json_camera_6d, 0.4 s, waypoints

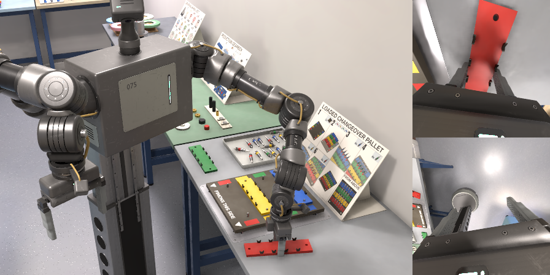R -272 174 1016, 1 87 49, -72 35 -60, 110. L 240 359 1589, 1 87 49, 9 49 -87, 56. Base. Camera 1107, -1 -87 -49
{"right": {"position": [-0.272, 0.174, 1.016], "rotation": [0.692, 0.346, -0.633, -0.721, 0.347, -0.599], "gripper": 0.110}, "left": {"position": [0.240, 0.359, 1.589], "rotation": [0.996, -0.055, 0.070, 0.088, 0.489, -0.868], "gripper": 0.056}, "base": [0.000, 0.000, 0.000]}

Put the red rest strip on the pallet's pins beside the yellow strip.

{"right": {"position": [-0.272, 0.174, 1.016], "rotation": [0.692, 0.345, -0.633, -0.721, 0.347, -0.600], "gripper": 0.110}, "left": {"position": [0.239, 0.333, 1.576], "rotation": [0.996, -0.056, 0.070, 0.089, 0.488, -0.869], "gripper": 0.045}, "base": [0.000, 0.000, 0.000]}
